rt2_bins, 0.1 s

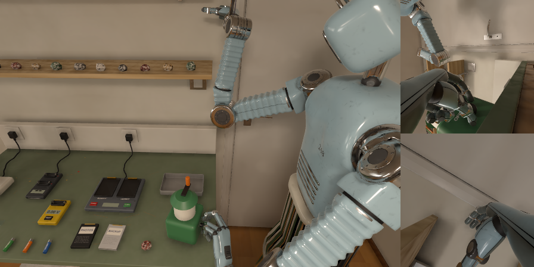R 375 -507 1519, 86 -50 15, -49 -87 -8, 108, tips 16 23 126, 25 155 127, 7 155 127, -11 156 122, -28 156 103. L 391 -24 837, 75 -56 -35, 17 68 -71, 30, tips 17 -66 126, 25 -112 127, 7 -112 127, -9 -63 72, -21 -61 63. Camera 376 518 1609, 5 -84 -55, -100 -5 -1

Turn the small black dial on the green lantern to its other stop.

0 128 128 128 128 128 128 0 128 128 128 128 128 128 128 128 128 128 128 128 128 128 128 128 128 128 128 128 128 193 128 128 128 128 129 128 128 129 128 128 128 128 128 128 128
